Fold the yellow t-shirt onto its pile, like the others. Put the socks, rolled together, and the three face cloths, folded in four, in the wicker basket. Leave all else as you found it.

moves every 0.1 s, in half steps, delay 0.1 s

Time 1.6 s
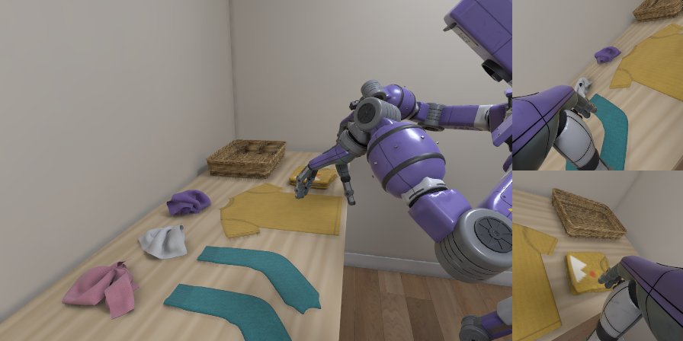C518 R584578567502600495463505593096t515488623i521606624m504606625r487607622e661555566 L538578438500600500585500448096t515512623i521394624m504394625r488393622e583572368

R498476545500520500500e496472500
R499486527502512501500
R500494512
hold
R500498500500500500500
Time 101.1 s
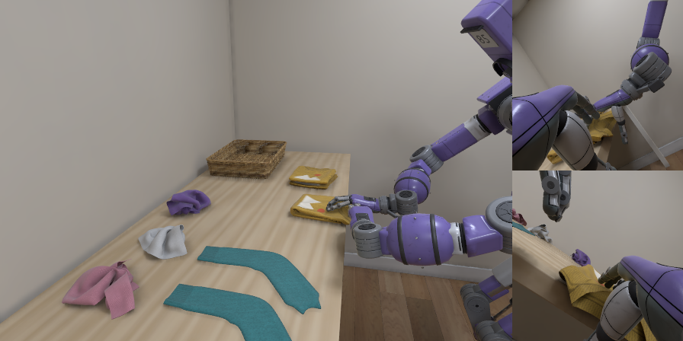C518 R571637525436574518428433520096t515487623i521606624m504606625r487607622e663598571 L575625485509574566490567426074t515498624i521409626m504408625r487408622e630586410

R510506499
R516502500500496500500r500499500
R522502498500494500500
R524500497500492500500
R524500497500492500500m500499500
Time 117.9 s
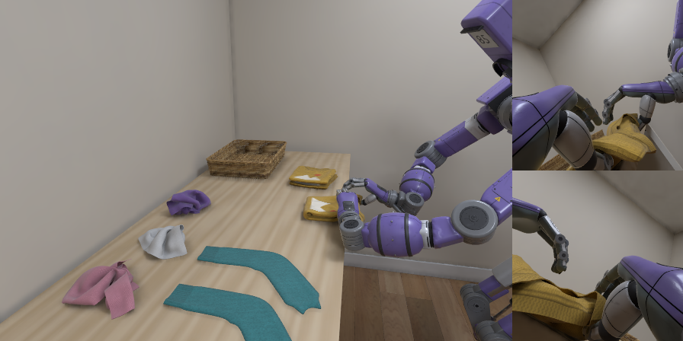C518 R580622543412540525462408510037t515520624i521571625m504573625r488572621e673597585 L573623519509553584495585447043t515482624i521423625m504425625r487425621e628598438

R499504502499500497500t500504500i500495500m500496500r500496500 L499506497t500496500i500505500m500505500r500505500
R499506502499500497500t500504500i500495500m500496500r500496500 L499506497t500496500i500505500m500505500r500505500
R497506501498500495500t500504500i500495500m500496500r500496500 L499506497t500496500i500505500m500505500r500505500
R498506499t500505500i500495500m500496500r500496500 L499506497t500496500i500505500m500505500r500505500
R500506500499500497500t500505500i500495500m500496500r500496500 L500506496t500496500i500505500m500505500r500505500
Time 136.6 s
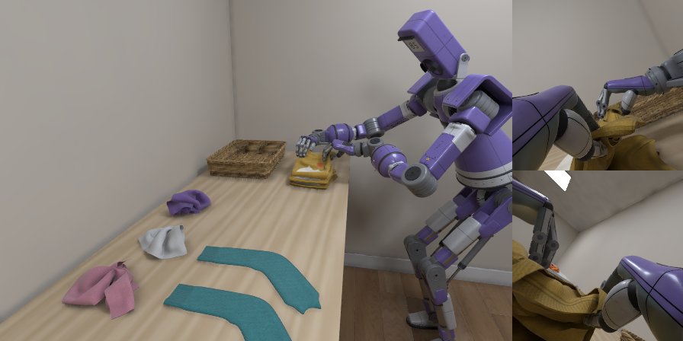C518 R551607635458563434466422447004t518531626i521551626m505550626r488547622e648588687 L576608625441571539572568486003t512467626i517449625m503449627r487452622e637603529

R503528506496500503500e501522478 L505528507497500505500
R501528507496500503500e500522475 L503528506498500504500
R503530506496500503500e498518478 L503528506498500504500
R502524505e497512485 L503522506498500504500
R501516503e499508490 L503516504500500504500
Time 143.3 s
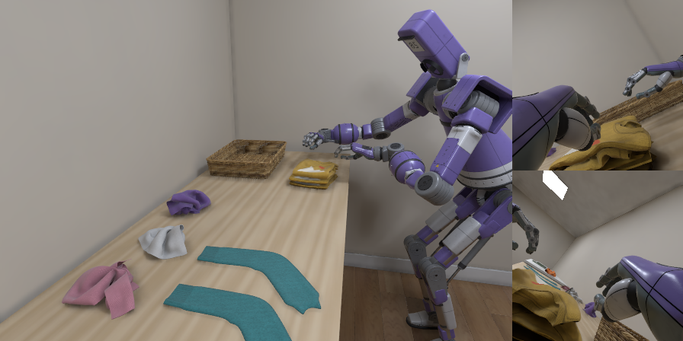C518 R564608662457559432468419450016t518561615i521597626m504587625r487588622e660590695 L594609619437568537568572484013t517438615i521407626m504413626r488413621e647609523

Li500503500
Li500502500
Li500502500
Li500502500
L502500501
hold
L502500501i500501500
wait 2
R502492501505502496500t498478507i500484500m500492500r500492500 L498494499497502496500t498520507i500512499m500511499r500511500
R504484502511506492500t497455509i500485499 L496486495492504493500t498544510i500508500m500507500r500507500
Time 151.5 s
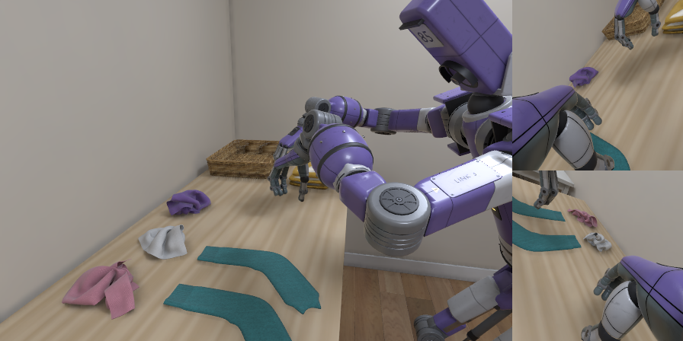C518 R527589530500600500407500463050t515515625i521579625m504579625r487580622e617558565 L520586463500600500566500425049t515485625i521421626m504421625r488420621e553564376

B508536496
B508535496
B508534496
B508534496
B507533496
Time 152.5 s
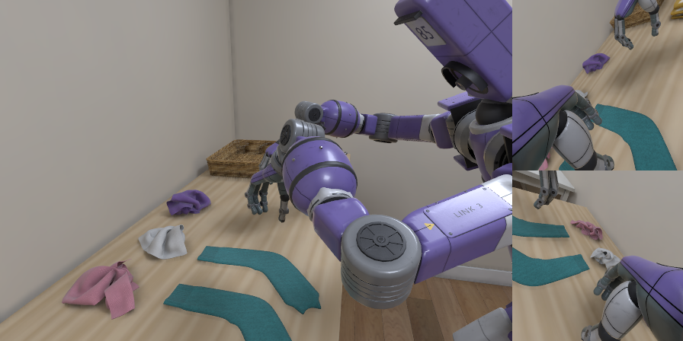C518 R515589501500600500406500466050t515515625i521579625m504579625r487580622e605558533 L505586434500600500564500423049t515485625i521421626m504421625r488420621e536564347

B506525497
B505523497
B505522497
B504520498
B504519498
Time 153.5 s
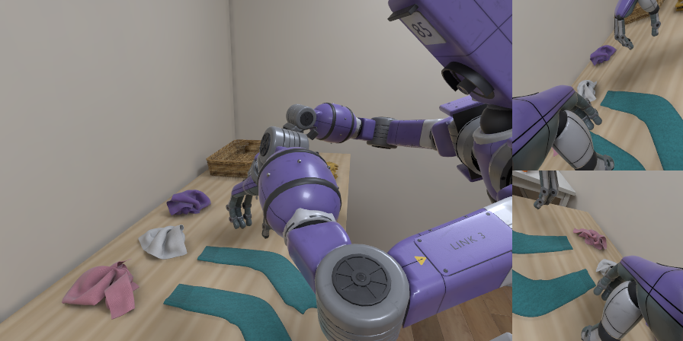C518 R506589484500600500405500468050t515515625i521579625m504579625r487580622e598558515 L496586417500600500563500422049t515485625i521421626m504421625r488420621e526564329

B502508499
B502506499
B501505499
hold
hold
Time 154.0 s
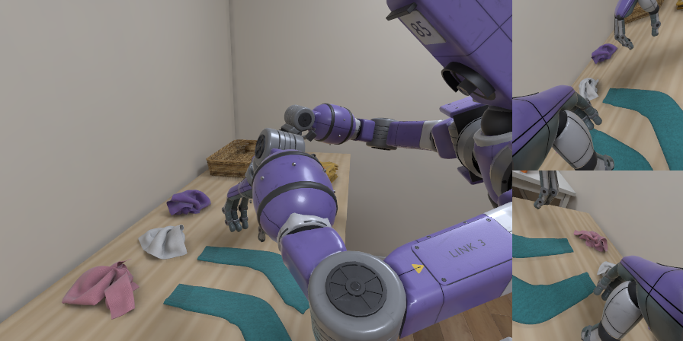C518 R505589481500600500405500468050t515515625i521579625m504579625r487580622e596558511 L494586414500600500562500422049t515485625i521421626m504421625r488420621e523564326

hold
hold
hold
hold
R487500486500502500500t500505500i500495500m500495500r500495500 L504500489500502500500t500495500i500505500m500505500r500505500
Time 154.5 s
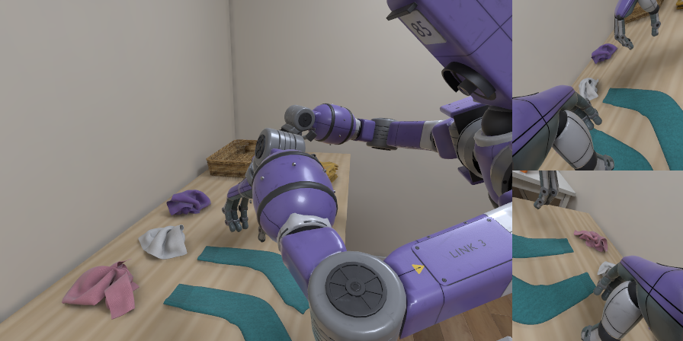C518 R505589481500600500405500468050t515515625i521579625m504579625r487580622e596558511 L494586414500600500562500422049t515485625i521421626m504421625r488420621e523564325

R475500470500506500500 L508500477500506500500t500493499i500504499m500502499
R459502450500510500500t500504500i500499500m500500501 L509504462500508500500t500497500m500502500r500501500
R447504439500512500500t501510499i500496500m500499500 L513506452500510500500t500497500i500503500m500501500r500502500
R439508432500514500500t500501500i500499500 L515508447500512500500t501491499i500507500m500504500
R441510433502514501500t500499500 L517512448500512500500t500499500i500501500m500501500
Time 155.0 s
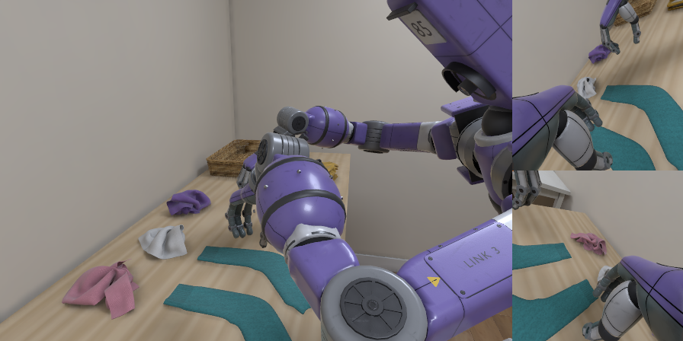C518 R497589471500600499403500474040t515521625i521575625m504576626r487575622e587559506 L496587406499600500558500419041t515481624i521425625m504424625r488423621e526565318

R442514434502514501500 L516516450501512498500t500503500i500498500m500501500
R442516434502512501500 L516520450499512497500
R442520434500512500500t500499500e439502448 L513524450498512499500
R442522434499512502500 L513526452500510500500t500501500
R444524435501512503500 L514530453500510500500
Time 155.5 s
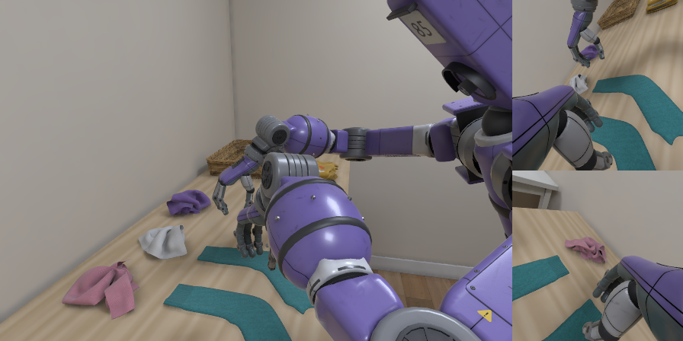C518 R482593454501600500401501486039t515520625i521574625m504575625r487575622e569561494 L501591393500600500549500413039t515481624i521426625m504426625r488425621e533566304

R446530436502512501500 L514534453500510500500
R447534439502512501500 L513538455500512500500
R447538439499512502500 L512542457501510498500
R447542439499510502500 L513546459501510498500
R450546441499510502500 L511550463498510499500
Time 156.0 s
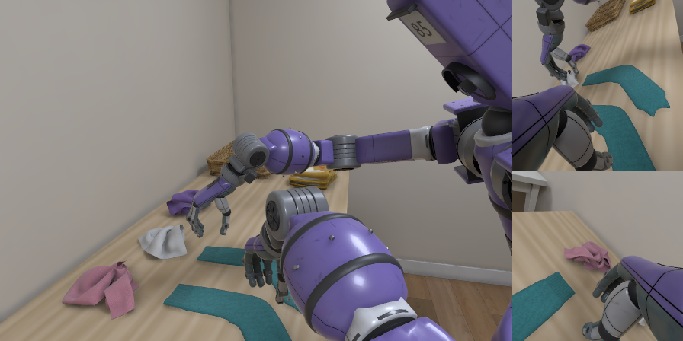C518 R467601438501600500400501497040t515520625i521574625m504575625r487575622e556563477 L504600381500600500540501408040t515481624i521426625m504426625r488425621e543567292

R455554448502508501500 L511556467498508499500
R460564456502508501500 L509564471500506500500
R466572463501506503500 L508570477500506500500
R471576466499506502500 L506574481500506500500e517508489
R479566475 L503564486
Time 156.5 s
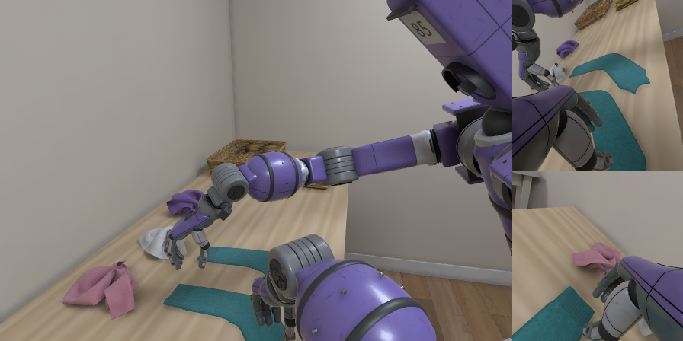C518 R456616425500600500400500504040t515520625i521574625m504575625r487575622e548567456 L507616373500600500534500406040t515481624i521426625m504426625r488425621e551569286

R486548483e494500456 L501546489500502500500
R492526493e496494477 L502526496
R496508500
hold
hold
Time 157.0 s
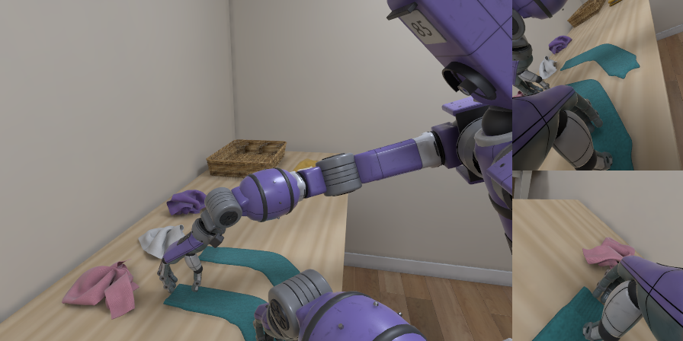C518 R453626421500600500400500506040t515520625i521574625m504575625r487575622e547568446 L507626371500600500532500405040t515481624i521426625m504426625r488425621e552570285

R500508500 L501508498
R500518500 L501516498
R500522500 L502522496
R500518500e499498493 L499520497
R500512500e497496496
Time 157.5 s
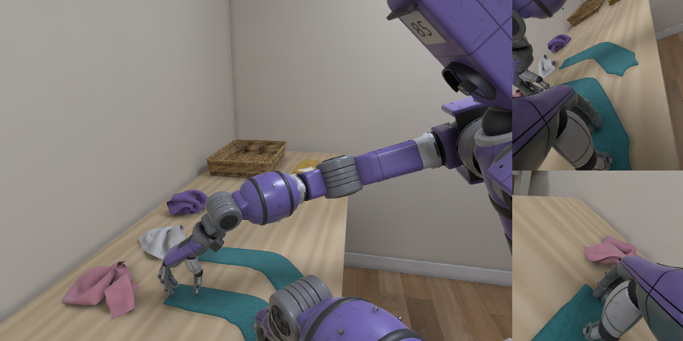C518 R453629421500600500400500506040t515520625i521574625m504575625r487575622e547569444 L508629370500600500532500405040t515481624i521426625m504426625r488425621e553571285

R500504500 L500504500
R500502500500502500500
hold
hold
R503500499t500503500i500497500m500498500r500497500 L499502502t500497500i500503500m500502500r500502500
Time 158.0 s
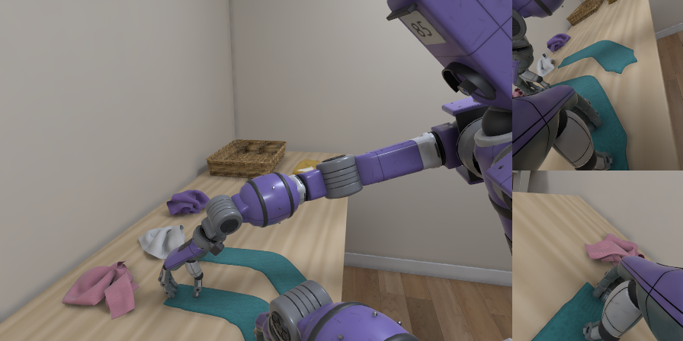C518 R453630421500600500400500507040t515520625i521574625m504575625r487575622e547568444 L508630370500600500532500405040t515481624i521426625m504426625r488425621e553572285

R505500498t500505500i500495500m500495500r500495500 L497502505t500495500i500505500m500505500r500504500
R507502499t500505500i500495500r500495500 L498502508i500505500r500504500
R507502499t500505500i500495500m500496500r500495500 L498502508t500496500i500505500m500505500r500504500
R507500499t500505500i500495500m500496500r500495500 L497502505t500496500i500505500m500505500r500504500
R507500499t500504500i500495500m500496500r500495500 L497502505t500496500i500505500m500504500r500504500
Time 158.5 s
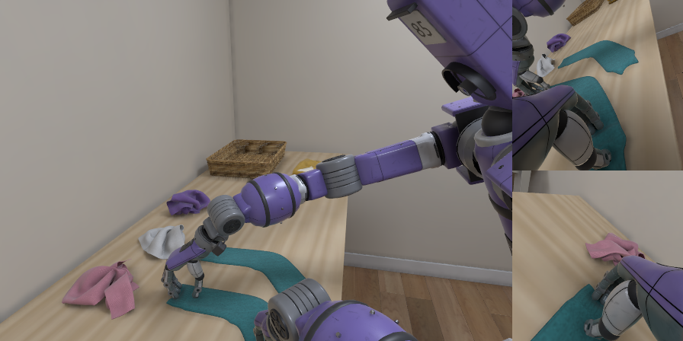C518 R454630421500600500400500507030t515525625i521569625m504570625r488569622e547569447 L507630372500600500532500405030t515476624i521431625m504431625r488430621e552572286

R507502499t500505500i500494500m500496500r500495500 L499502506t500496500i500505500m500504500r500504500
R506502501t500505500i500494500m500496500r500495500 L498502508t500496500i500506500m500504500r500504500
R506502501t500504500i500494500m500496500r500495500 L496502507t500496500i500506500m500504500r500504500
R507502499t500505500i500494500m500496500r500495500e502496513 L497502505t500496500i500506500m500504500r500504500
Rt500505500i500494500m500496500r500495500 Lt500496500i500506500m500504500r500504500
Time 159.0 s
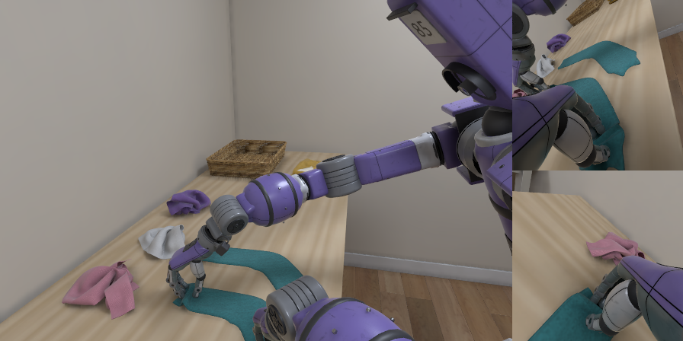C518 R456630421500600500400500507015t515532625i521560626m504563625r488561622e548570450 L507630373500600500532500405017t515471624i521439626m504438625r488436621e551574288

Rt500505500i500494500m500496501r500495500 Lt500495500i500506500m500504501r500504500
R500500500t500505499i500493499m500496500r500495500 L500502500t500495500i500507500m500504501r500504500
Rt500506500i500493499m500495500r500494500 Lt500495500i500507499m500505500r500504500
Ri500493499m500494500r500494500 Lt500495500i500508498m500506500r500504500
Rt500506499m500495500r500494500 Lt500494500m500506500r500504500
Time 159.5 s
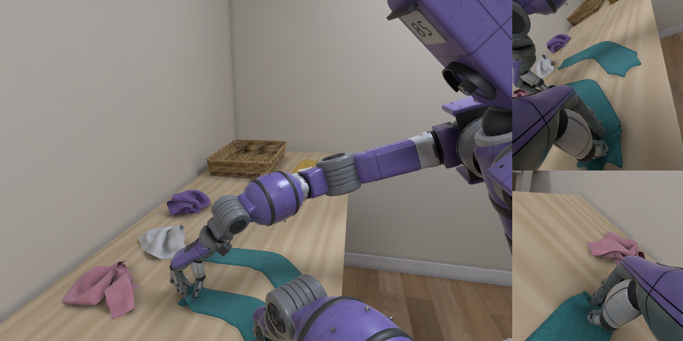C518 R456630420500600500400500507003t515537625i521553626m504557625r487553622e548569451 L507630374500600500532500405004t515465625i521447626m504445626r488442621e551574288

Rt500503499m500494500 Lt500493500m500505500r500504500
Ri500497499m500494499 Lt500495499i499503499m500502499r500505500
Rm500493499 Lt501488496i499507497m500504498r500507500
R500502500t500509497i499495498m500498498r500499500 Lt502482493i499511495m500506497
Rt501516495i499491497m500497498 Lt502478492i498514495m501507497
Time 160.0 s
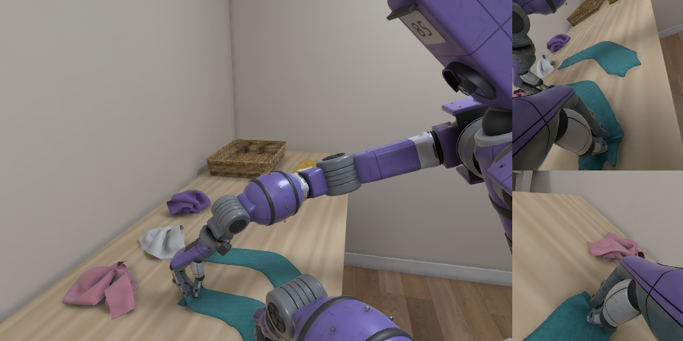C518 R456630420500600500400500507001t516536626i522552626m504551626r487548622e548569451 L507630374500600500532500405000t515463626i521449626m504449626r488450622e551574288

Rt501522492i498488495m501496496 Lt502478492
Rt501523492i498487495m501494497
hold
Rt502522492
hold
hold
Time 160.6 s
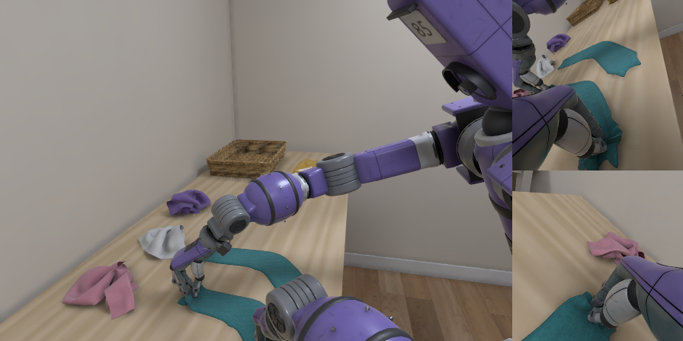C518 R456630420500600500400500507000t515537625i519551626m504552626r487547622e548569451 L507630374500600500532500405000t513463625i518449626m505450626r488453621e551574288

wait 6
R501488503 L500490500
R503474504 L503474504
R505456507 L505456507
R510446510 L510444510
R513440514 L513440514
R516440516 L515442518
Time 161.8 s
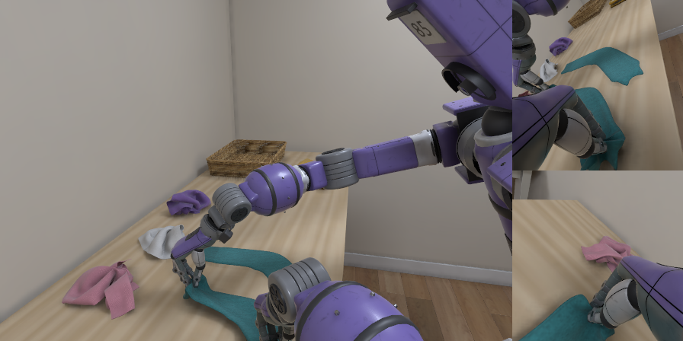C518 R458622422500600500400500507000t515537625i519551626m504552626r487547622e548566456 L508622375500600500532500405000t513463625i518449626m505450626r488453621e550571287

R520442518 L519442520
R522446521e510472544 L522446521
R525448525 L525446525
R528450529 L529450527
R530456532 L531456531
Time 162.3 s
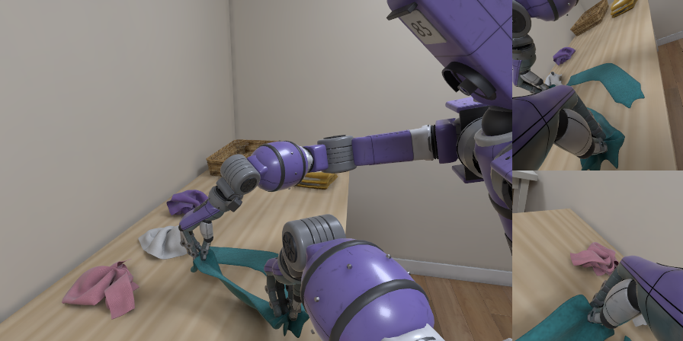C518 R463607427500600500400500507000t515537625i519551626m504552626r487547622e550560468 L513607380500600500532500405000t513463625i518449626m505450626r488453621e547568289

R531462535 L530462537
R532472542 L530472546
R530482549 L531482551
R528488554 L529488555e465508547
R523492554 L527490556
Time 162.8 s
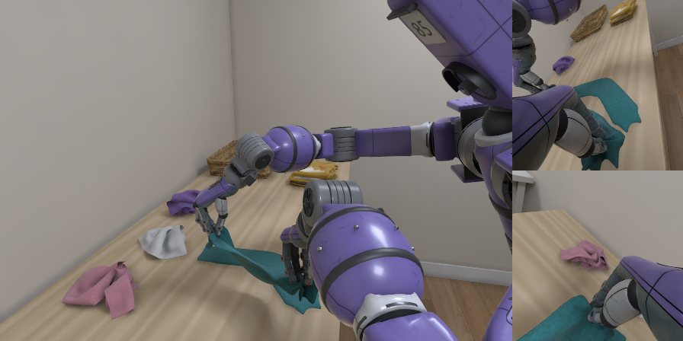C518 R471598437500600500400500507000t515537625i519551626m504552626r487547622e557557480 L521599391500600500532500405000t513463625i518449626m505450626r488453621e540570297

R522492555500498500500 L526490557
R522494555e531492540 L523492558500498500500
R519494556500498500500 L520494559
R517494557501498498500 L517494560502498501500
R515496556 L517496560
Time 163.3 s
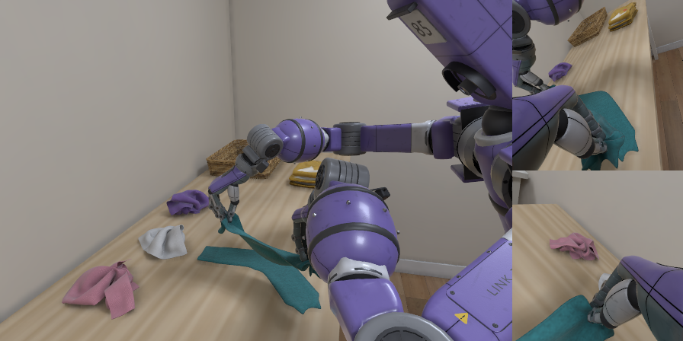C518 R477596452499600500400499506000t515537625i519551626m504552626r487547622e565556491 L527596406500600500533500405000t513463625i518449626m505450626r488453621e531572312

R513496555500498500500 L517496560500498500500
R512496557 L516496561
R511496559500498500500 L514498562500498500500
R510498560 L512498561
R509498559500496500500 L512498561502498501500
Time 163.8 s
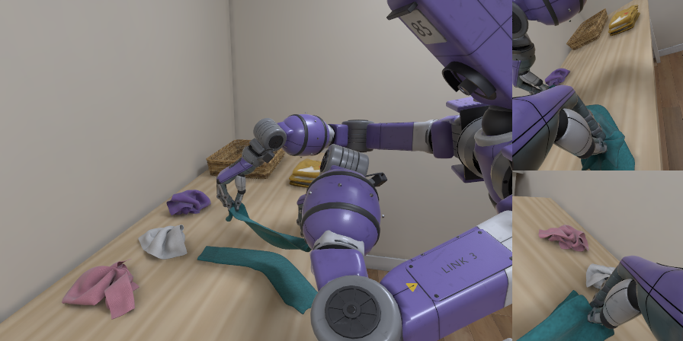C518 R480595467500600500400500504000t515537625i519551626m504552626r487547622e573556498 L531595422500600500534500406000t513463625i518449626m505450626r488453621e526574331

R507498558e520490518 L511498563
R506500556 L510498560500496500500
R505500546500498500500 L507498549e495490550
R504500534 L505498537
R502498517 L504502518
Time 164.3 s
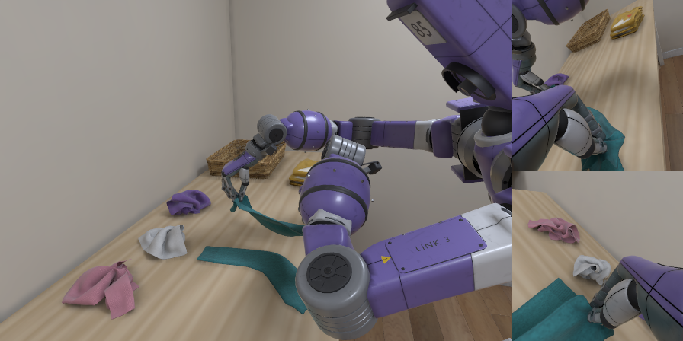C518 R482595481500600500400500502000t515537625i519551626m504552626r487547622e578554502 L534595438501600500536500407000t513463625i518449626m505450626r488453621e524574347

L502500505
R500500500
hold
hold
hold
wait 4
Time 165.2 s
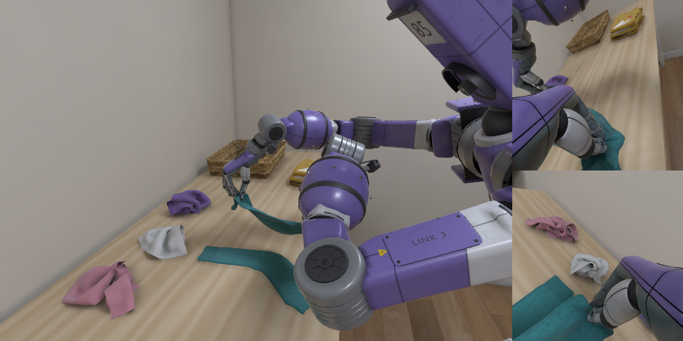C518 R482595484500600500400500501000t515537625i519551626m504552626r487547622e579554503 L535595440500600500536500407000t513463625i518449626m505450626r488453621e524573349

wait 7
R497508496 L499508497
R494518494 L496518495
R491528491 L490528490
R489534487 L487536486
R486536483 L487538482
R484536480 L486536481
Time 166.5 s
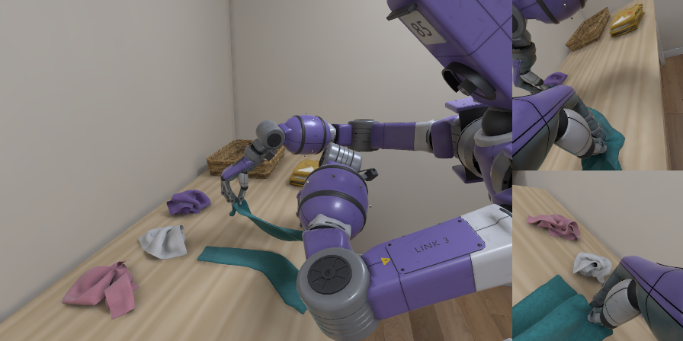C518 R481600482500600500400500501000t515537625i519551626m504552626r487547622e577557501 L533600438500600500536500407000t513463625i518449626m505450626r488453621e525576346

R482532479 L482532479
R481532476 L479530475
R479528475 L478528474
R479526472 L479526475
R479528475 L479528475
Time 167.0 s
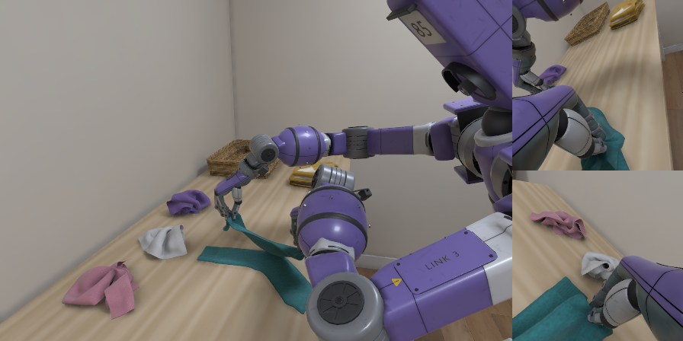C518 R476609476500600500400500501000t515537625i519551626m504552626r487547622e572561497 L528609432500600500536500407000t513463625i518449626m505450626r488453621e527580337

R481532476 L481530476
R482534479 L482534479
R484534484 L485534482
R487536486 L488536484
R489538487e488510484 L489540487
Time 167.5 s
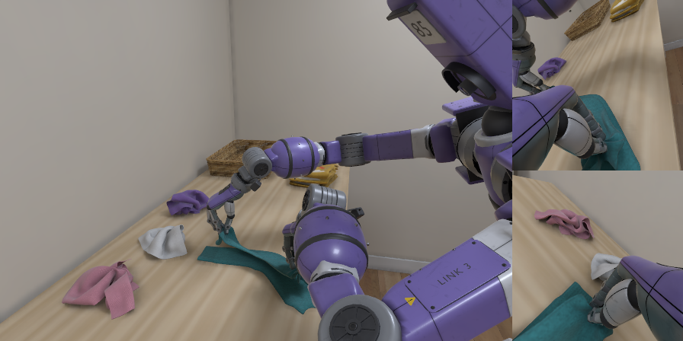C518 R471617470500600500400500501000t515537625i519551626m504552626r487547622e567565491 L523617426500600500536500407000t513463625i518449626m505450626r488453621e530583330

R491542488 L490542490
R493540492 L493540492
R497534494 L497534494
R496526498 L497526496e506504494
hold
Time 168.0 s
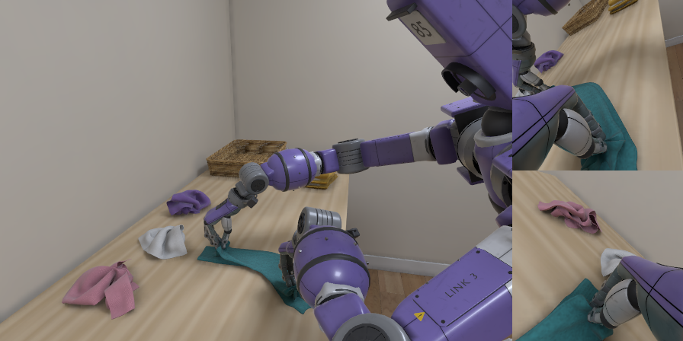C518 R469627468500600500400500501000t515537625i519551626m504552626r487547622e565568487 L521627424500600500536500407000t513463625i518449626m505450626r488453621e533587327

R500504500 L500504500
hold
L500500500
R497500501 L501498498m500506497
R488496500t501514495i501494498m500499498r500505500 L503496490t503486495i502507498m500501498r499495501
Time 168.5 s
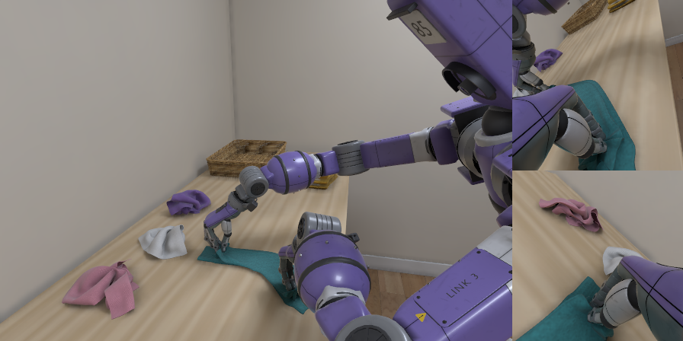C518 R469628467500600500400500501000t515537625i519551626m504552626r487547622e565569486 L521628424500600500536500407000t513463625i518449626m505450626r488453621e533587326

R478492499t500499498i502507500m500509499r500513500 L507494479t502500498i503494500m499490499r499489501
R473492499t500489499i501515500m500513499r499520500 L509492475t501510499i503484500m500485500r499477502
R476492498t500486500i500517500m500515500r500516500 L509492475t501513500i501482500m500485500r500484500
R481486501t500488500i500512499 L508490481t500512500i501486499m500490500r501490499
R483478502t500495500m500504500r501504500 L506484485t500505500i500495500m500496500
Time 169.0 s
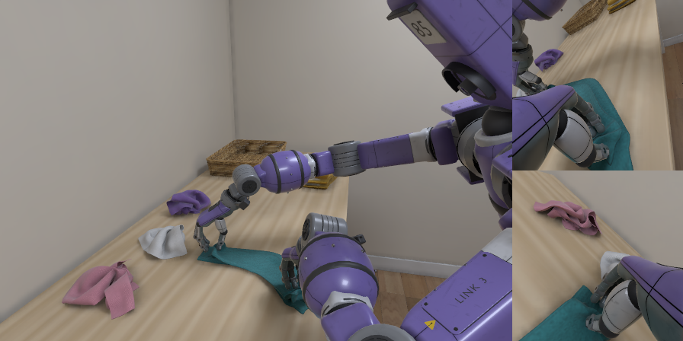C518 R464627467500600500400500501024t515527624i521567626m504567625r487566622e561568482 L523627418500600500536500407023t515472624i521433626m504434625r487433623e534586322

R488468500t500499500i500500499 L505476491
R494460499 L503470495i500501500
R497460501t500501500 L499468497
R499466502 L500472500
R500478500 L500484500
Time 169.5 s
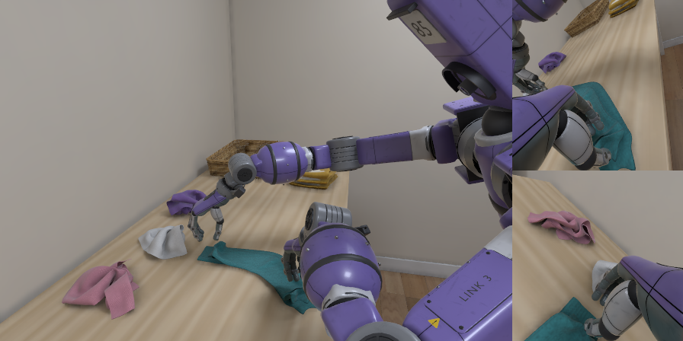C518 R461618467500600500400500501028t515525624i521568625m504569625r488569622e559564481 L524620417500600500536500407028t515475624i521432625m504432625r488431622e533583320

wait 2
L500500500
R502498501 Lt500503500i500497500m500497500r500496500
R513492509500498500500 Lt500506500i500493500m500493500r500493500
R529484523 L500502500i500494500m500494500
R548476538500496500500
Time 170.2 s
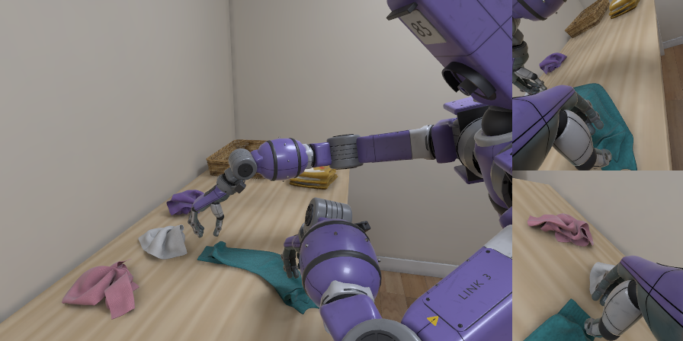C518 R462615468500600500400500501028t515525624i521568625m504569625r488569622e560563483 L524618417500600500536500407034t515478624i521429625m504429625r488428622e533582320

R562470545498492499500e553484566 L502504501
R571474550498490499500 L500504500
R574482552500492500500 L500506500
R576492549501492498500
R579498548499490497500 L499506502
